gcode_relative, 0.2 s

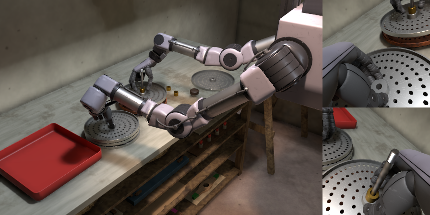R 689 1 84, -18 26 -95, 80 59 1, 40, tips 16 20 124, 23 74 126, 5 74 125, -11 40 66, -27 38 59. L 650 251 50, -15 -25 -96, -81 58 -3, 23, tips 16 -24 124, 22 -63 125, 5 -62 125, -12 -43 55, -28 -41 50. Base. Camera -219 1122 866, 50 -69 -52, -82 -58 -1

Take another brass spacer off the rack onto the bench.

T1 G91 G1 X-0.4 Y0.2 Z-0.1 A0.0 B0.0 C0.0 S38.7
T1 M100 (thumb) -0.5 1.0 0.0
T1 M100 (index) 0.0 -1.5 0.0
T1 M100 (middle) 0.0 -1.5 -0.1
T2 G91 G1 X0.0 Y0.0 Z0.0 A0.0 B0.0 C0.0 S8.1
T2 M100 (thumb) -0.4 3.1 2.0
T2 M100 (index) 0.0 -1.5 0.8
T2 M100 (middle) 0.0 -0.9 0.5
